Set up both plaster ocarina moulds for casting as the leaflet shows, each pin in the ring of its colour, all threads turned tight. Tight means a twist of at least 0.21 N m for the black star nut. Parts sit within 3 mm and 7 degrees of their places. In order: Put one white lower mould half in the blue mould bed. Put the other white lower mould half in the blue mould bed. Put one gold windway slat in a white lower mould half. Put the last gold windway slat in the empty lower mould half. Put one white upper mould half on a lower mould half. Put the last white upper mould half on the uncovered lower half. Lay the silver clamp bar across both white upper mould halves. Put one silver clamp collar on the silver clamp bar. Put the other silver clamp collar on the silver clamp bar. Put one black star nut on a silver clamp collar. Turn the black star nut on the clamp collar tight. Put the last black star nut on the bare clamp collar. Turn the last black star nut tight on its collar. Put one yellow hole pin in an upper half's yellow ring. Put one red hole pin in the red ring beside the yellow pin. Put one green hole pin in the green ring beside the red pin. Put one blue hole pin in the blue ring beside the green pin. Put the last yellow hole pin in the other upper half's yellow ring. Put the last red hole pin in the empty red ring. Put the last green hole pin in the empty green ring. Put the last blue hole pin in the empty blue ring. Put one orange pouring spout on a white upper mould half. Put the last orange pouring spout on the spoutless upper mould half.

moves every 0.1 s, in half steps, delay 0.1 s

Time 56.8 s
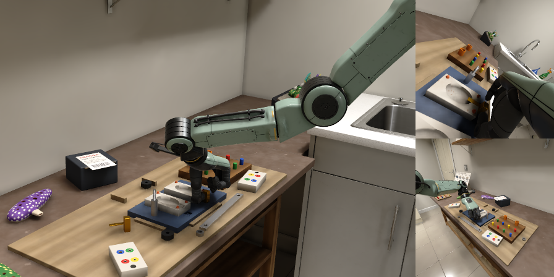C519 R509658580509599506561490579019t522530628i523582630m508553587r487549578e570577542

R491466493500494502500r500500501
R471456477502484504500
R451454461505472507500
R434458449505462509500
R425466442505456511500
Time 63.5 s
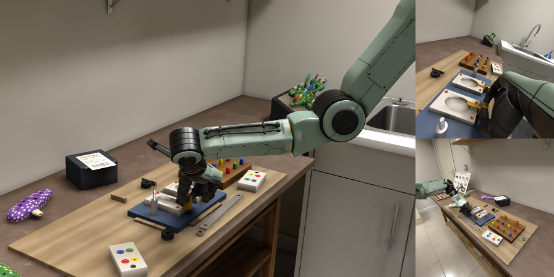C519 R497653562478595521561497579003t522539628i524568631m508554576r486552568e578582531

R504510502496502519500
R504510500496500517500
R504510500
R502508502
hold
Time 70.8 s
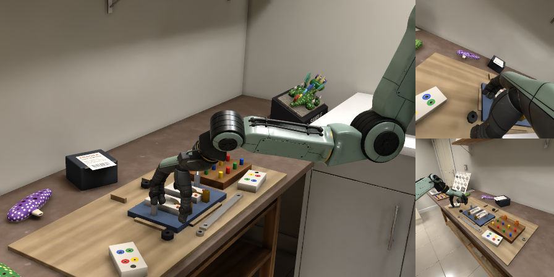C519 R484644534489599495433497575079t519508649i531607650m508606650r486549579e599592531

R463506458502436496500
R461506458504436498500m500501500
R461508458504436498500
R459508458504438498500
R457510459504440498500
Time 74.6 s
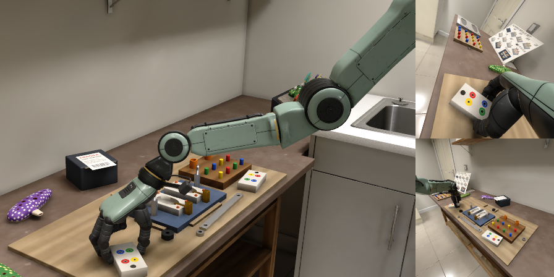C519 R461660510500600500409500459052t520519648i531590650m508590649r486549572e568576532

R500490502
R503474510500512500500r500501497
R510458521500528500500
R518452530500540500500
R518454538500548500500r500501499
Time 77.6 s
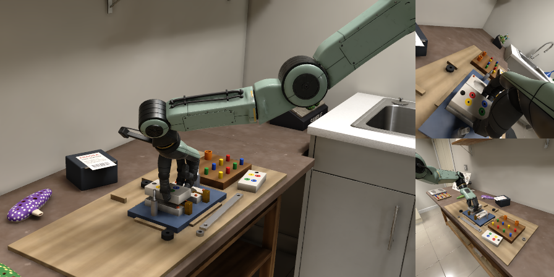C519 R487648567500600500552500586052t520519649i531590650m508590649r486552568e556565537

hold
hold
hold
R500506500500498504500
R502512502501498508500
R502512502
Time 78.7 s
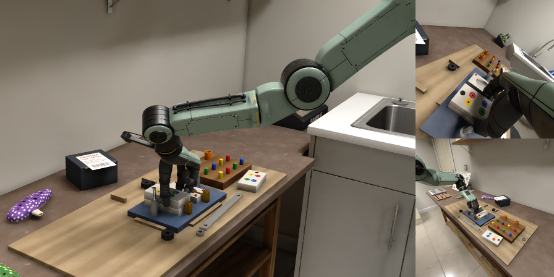C519 R486651567497600500551501586052t520519649i531590650m508590649r486552568e558566537

hold
Rt501515498i499493499m500493499
Rt500501500i500499500m500499500
Rt500499500i500501500m500501500
hold
Rt500500499i500501500m500501500
Rt500499500i500501500m500501500
Rt500496500i500505500m500505500r500500501
Rt500492500i500509500m500510500r500498505
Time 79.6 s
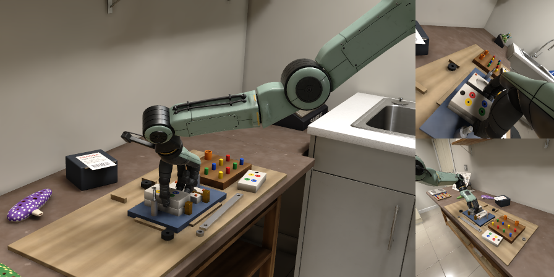C519 R486651567497600500551501586058t520516648i531593650m508593649r486552568e558566537

Rt500493500i500509500r500497508
R500500500t500496500r500497508
Rr500499506
Rr500500504
R500488500
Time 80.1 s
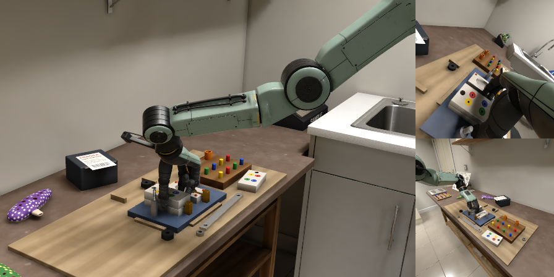C519 R486652567497600500551501586074t519509648i531602650m508602649r486548578e558566537

R500466500
R507458505500494500500r500500501
R518464514500484498500
R525472521500478496500
R527474523500476498500
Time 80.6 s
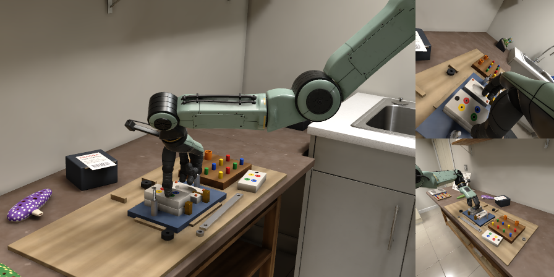C519 R489643569498600500544501590074t519509648i531602650m508602649r486549580e564573537

R533478528502468496500
R540480534502462496500
R544480537502460496500
R551482542504454496500
R556484548503446494500
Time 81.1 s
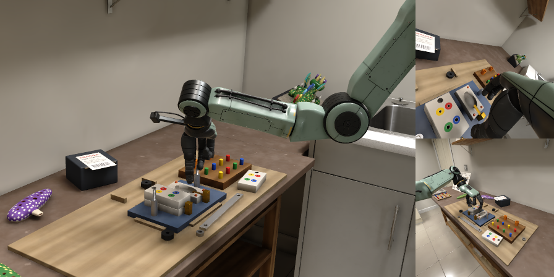C519 R499637578501600500511500599074t519509648i531602650m508602649r486549580e582585540

R560484552503444494500
R564484553506442495500
R564488553506440497500
R562490549506444497500
R560492548506446497500
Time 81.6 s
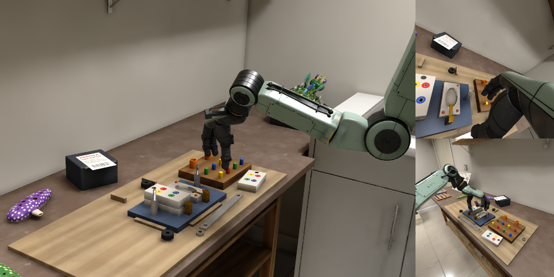C519 R516632593504600506457497590074t519509648i531602650m508602649r486549580e609595542

R553496544506450497500
R551498542506454499500
R551500541506454499500
R549504539506456499500
R547506539506458499500
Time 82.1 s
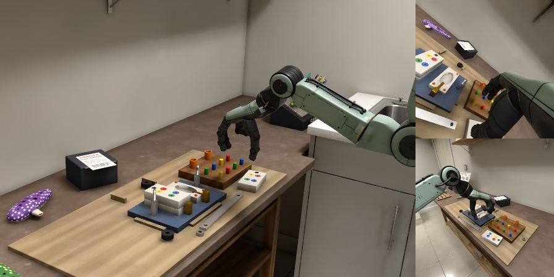C519 R531631605502599512420494560074t519509648i531602650m508602649r486549580e626598539

R542512535506464499500
R533520526504470500500
R520518516502482500500
R509508507502494500500
hold
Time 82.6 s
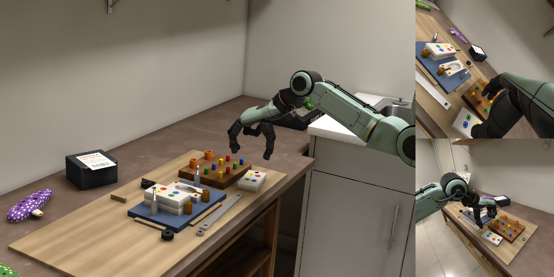C519 R539635612497599516407492536074t519509648i531602650m508602649r486549580e630598538

R500500500500500500500
R498500500
hold
R500506500
R500518500e500518500
R500536500e500536500
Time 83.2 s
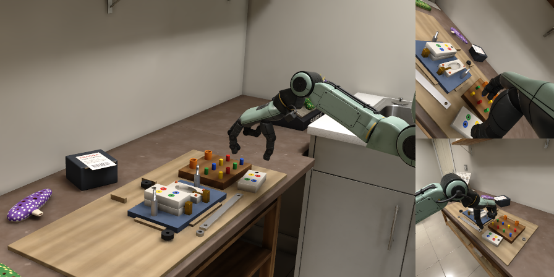C519 R539636612498599516407492536074t519509648i531602650m508602649r486549580e630598538

R500546500e500544500
R500548500e502542498
R500546500e502540498
R500538500e500540500
R500524500e498538502
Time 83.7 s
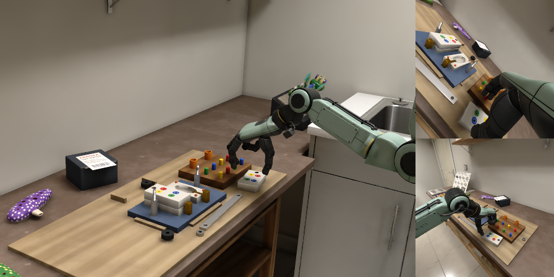C519 R539648612497599516407492536074t519509648i531602650m508602649r486549580e630609537

hold
hold
hold
hold
hold
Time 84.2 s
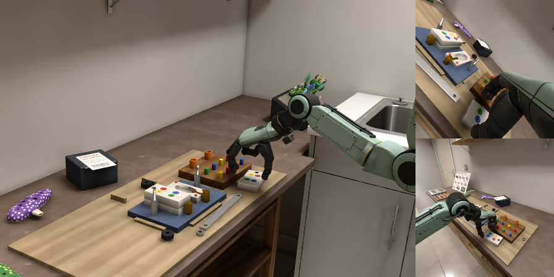C519 R539651612497599516407492536074t519509648i531602650m508602649r486549580e630613538

R500506500
R500510500
hold
hold
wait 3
R500516500t500505500i500496500m500497500
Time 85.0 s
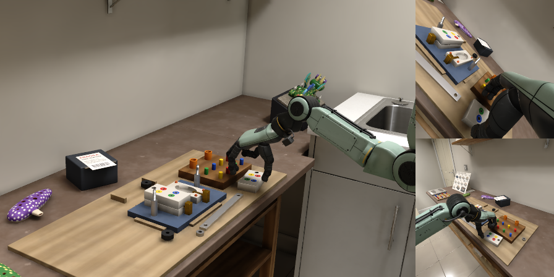C519 R539652612497599516407492536074t519509648i531602650m508602649r486549580e630613537

R500530500t500506500i500494500m500495500
R500536498t500506500
R500532500t500505500i500495500m500495500
R500518500t500504500i500495500m500495500
Rt500504500i500495500m500496500
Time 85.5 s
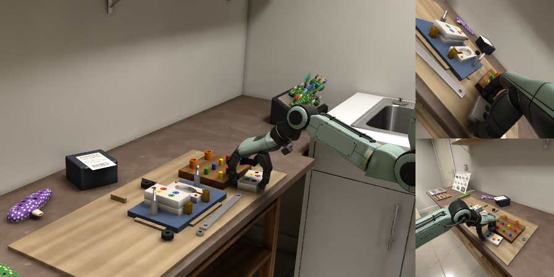C519 R539659612498599516407492536062t520515648i531596650m508596649r486549580e631613537

R500502500t500499500i500495500m500496500
Ri500495500m500496500
Ri500501500m500496500
Rt501511500i499497500r500500499
Rt502523497i499493499m500494498r500500496
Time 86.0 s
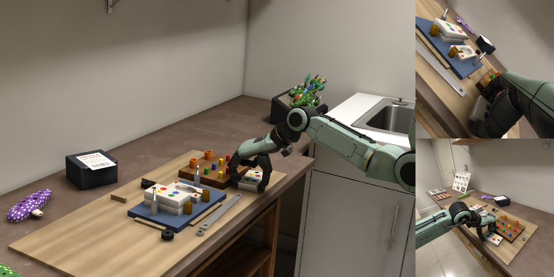C519 R539660612497599516407492536057t519515648i531591650m508591650r486549580e631613537

Rt502531494i499487498m500489497
Ri499487498r500500496
Rt502529494i499484497m499486496r500500497
Rr500500497
Rr500501497
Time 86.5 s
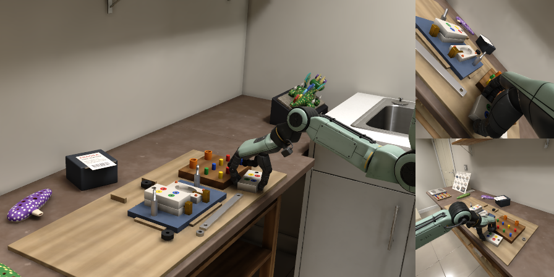C519 R539660612498599516407492536052t520520649i531591650m508591649r486549574e631613537

Rr500501497
R500494500
R500484498r500501497
R494454497500494500500
R487426491500486500500
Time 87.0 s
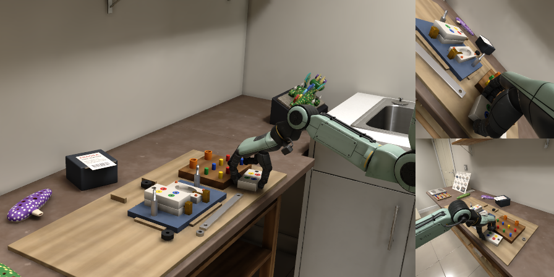C519 R539657612498599515407492536052t520519649i531590650m508591649r486550570e631613537

R474412483500474500500t501529494r500501498
R463414472500460498500
R452426465500448498500
R443440462500442500500
R441452462500438500500
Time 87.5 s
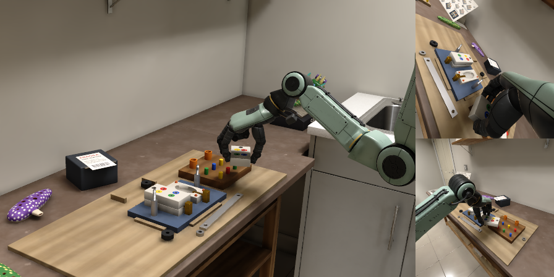C519 R529636605493599515400492501052t519519649i531590650m508591649r486551567e623613545

R443464460498438500500
R443478460498438500500
R441488460498438500500
R441500460498440500500
R441514460498440500500
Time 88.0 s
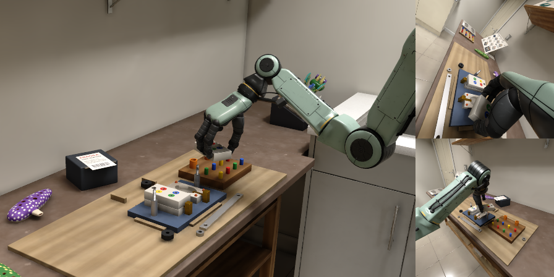C519 R513629594486599508416493446052t519519649i531590650m508591649r486551567e606608558

R445536462498442500500
R450556467500448502500
R465568478500464502500
R483566488500482500500
R495546494
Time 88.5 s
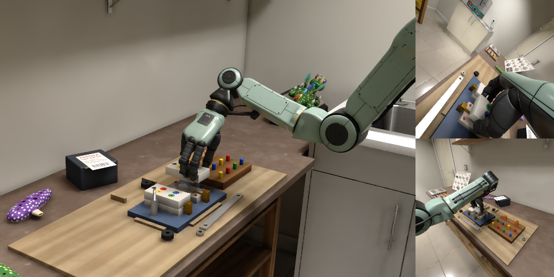C519 R500643585485599501448493415052t519519649i531590650m508591649r486551567e591600565

R500520498500498502500
R502506500
hold
hold
hold
hold
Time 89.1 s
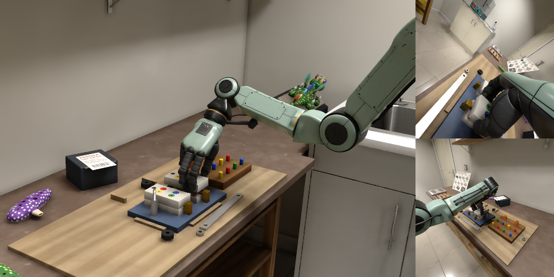C519 R500648584484599501450492414052t519519649i531590650m508591649r486551567e590600565

R500506500500502500500
R500512500
R502512500500502500500t503529494
R500510500
R500508500
R500506500
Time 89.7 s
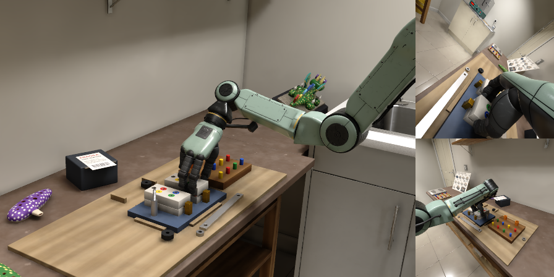C519 R500650585484599501448492415052t519519649i531590650m508591649r486551567e591600564

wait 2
Rt502522496i499488498m500490498
Rt501508499i499496499m500496499
Rt500499500i500501500m500501500
hold
Ri500501500m500501500
Rt500499500i500501500
Rt500498500i500503500m500503500
Rt500494500i500507500m500507500r500499503
Rt500492500i500509500m500510500r500497507
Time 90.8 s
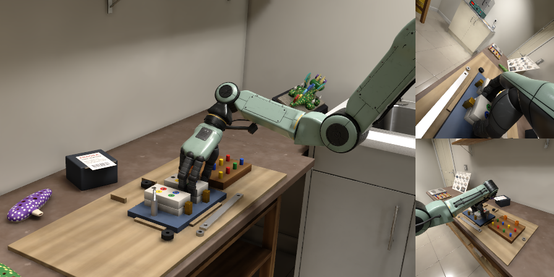C519 R500651585484599501448492415058t519516649i531593650m508594650r486551567e591601564

Rt500494500m500507500r500497508
Rr500498507
Rr500500505
R500498500r500500504
R500480500m500502500
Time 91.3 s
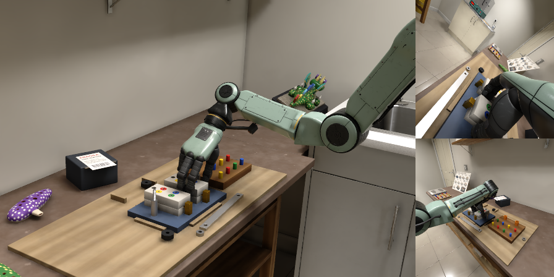C519 R500651585484599501448492415074t519509649i531602650m508602649r486548577e591601564

R502460500500502500500m500501500r500500501
R508458503500512500500
R517470506500522498500
R519490506500526496500
R515504504500522498500t500501500
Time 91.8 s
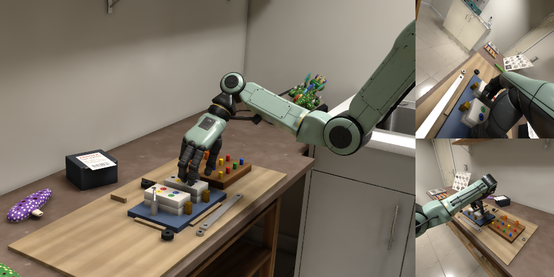C519 R502643585485599502441493420075t519509649i531602650m508603649r486548579e594602563

R508506503500514498500
hold
hold
hold
Rt500498501i498504501m499494499
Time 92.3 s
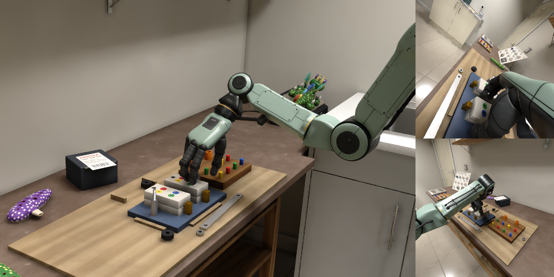C519 R504644586487599504432494427074t519510649i531602650m508603649r486548579e597604561

Rt500491501i495511501m498475489
Rt500483500i493514501m499458467
Rt501481498i493517498m500459449
Ri493512497m504476459
Rm502493475
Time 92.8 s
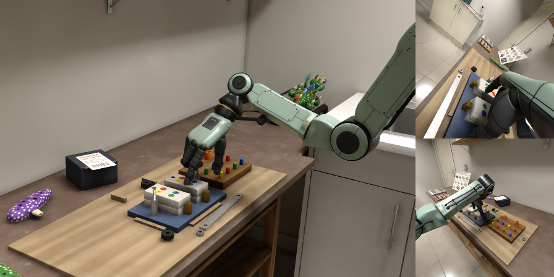C519 R504644586487599504432494427078t520491648i523621650m508556607r486548579e597604561

Rt500497499m500499490
Rm500499494
hold
hold
hold
hold
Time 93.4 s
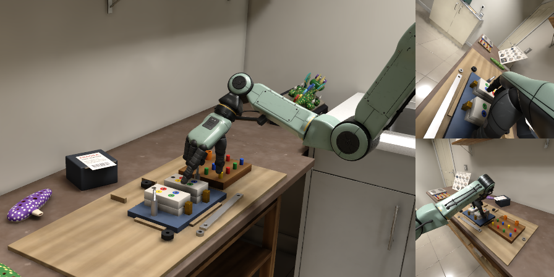C519 R504644586487599504432494427083t520487647i519625648m508552589r486548579e597604561

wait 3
R502494502500504500500t500507502i500493502
R506490503500508500500t500510502i500490502
R510490503500514498500t500513501i500487501
R515492504498520498500t500512500i500489500
R517496506498526498500t499510500i500490500
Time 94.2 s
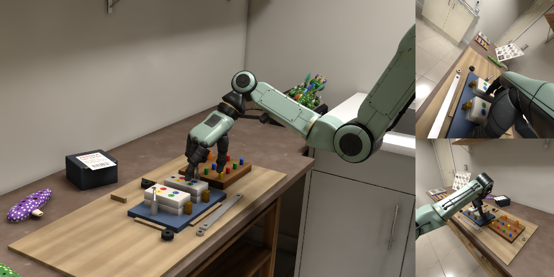C519 R506642587488599504426494433065t520499649i520612650m508552589r486548579e599605560

R519498508500530498500t499510500i500490499
R521500510500530496500t500509498i500489493
R521500510498532496500t501510491i501489487
R521502508498532498500t502510484i502491483
R521504508500530498500t502509482i502491487
